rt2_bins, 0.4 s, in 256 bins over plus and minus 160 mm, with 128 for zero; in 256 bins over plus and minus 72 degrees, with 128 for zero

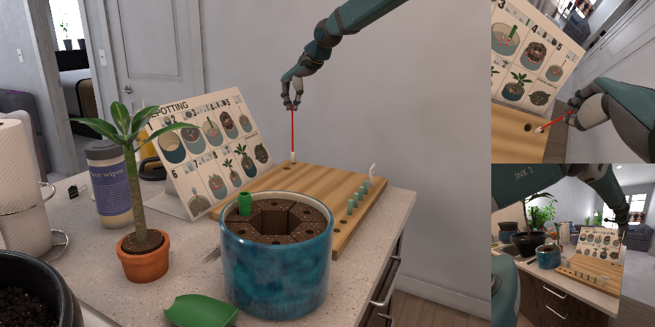R 781 113 1130, 0 0 -100, 99 14 0, 4, tips 15 36 124, 24 54 125, 6 56 125. Base. Camera -84 759 1358, 82 -45 -36, -49 -87 -3

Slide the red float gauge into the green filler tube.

0 101 184 148 128 128 138 255 128 127 128 128 128 128 128 128 128 128 128 128
